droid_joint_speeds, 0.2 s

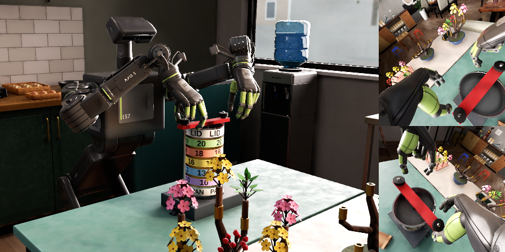R joints 88 28 -53 93 76 -98 43, 507 -75 298, -19 12 -97, 93 33 -14, 57, tips 14 9 124, 23 81 125, 6 82 125, -10 40 66, -22 39 60. L joints 111 30 -86 80 97 -78 38, 549 85 320, -19 -12 -97, -94 31 14, 54, tips 15 -12 124, 24 -81 125, 6 -81 125, -10 -41 66, -22 -39 60. Torso joints 309. Base. Camera 1531 -945 587, -74 63 -22, 65 76 1

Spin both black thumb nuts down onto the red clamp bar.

[0.00, -0.01, 0.00, 0.00, 0.00, 0.00, 0.01, 0.44, 0.003, 0.009, 0.000, 0.000, 0.000, 0.000, 0.000, 0.000, 0.000, 0.000, 0.000, 0.000, 0.000, 0.000, 0.000, 0.00, 0.00, 0.00, 0.00, 0.00, 0.00, 0.00, 0.44, 0.000, 0.000, 0.000, 0.000, 0.000, 0.000, 0.000, 0.000, 0.000, 0.000, 0.000, 0.000, 0.000, 0.000, 0.000, 0.000, 0.000, 0.000, 0.00]
